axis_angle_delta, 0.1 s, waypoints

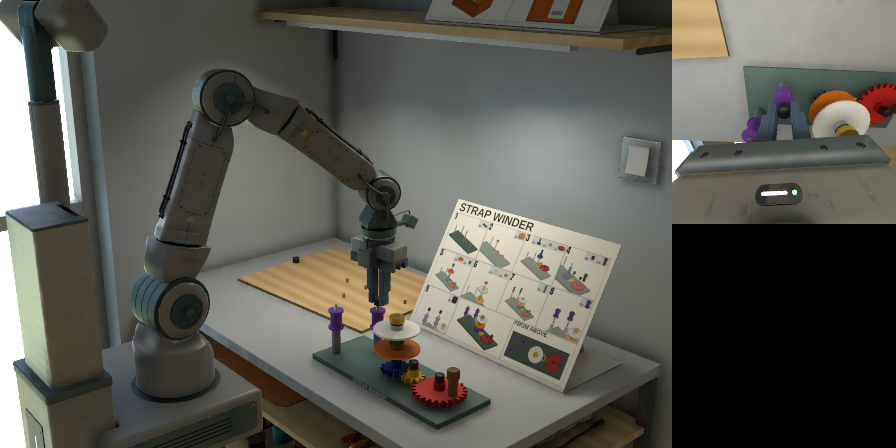R 459 -118 137, 0 0 -100, 14 -99 0, 17. Base. Camera -577 -1307 793, 59 75 -30, 79 -62 -1

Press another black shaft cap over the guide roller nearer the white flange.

position: 0.0 0.0 -1.5; rotation: -0.03 -0.07 -1.00 0.4; gripper: 0.0
base: 0.0 0.0 0.0
